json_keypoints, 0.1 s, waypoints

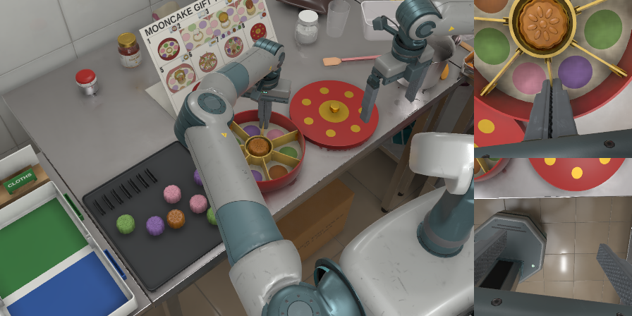R 440 -283 248, 0 0 -100, 0 -100 0, 128. L 686 -91 45, 0 0 -100, 67 75 -1, 1. Camera -117 444 1159, 53 -29 -80, -49 -87 0
{"right": {"points": [440.2, -282.7, 367.9, 439.9, -208.5, 248.0, 439.8, -356.5, 247.8]}, "left": {"points": [686.8, -90.6, 164.9, 693.4, -83.1, 44.8, 679.2, -99.1, 45.0]}}

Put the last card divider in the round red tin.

{"right": {"points": [440.2, -283.0, 367.8, 440.0, -208.8, 247.9, 439.9, -356.8, 247.7]}, "left": {"points": [685.4, -91.5, 155.5, 692.5, -83.5, 35.5, 679.1, -98.9, 35.5]}}
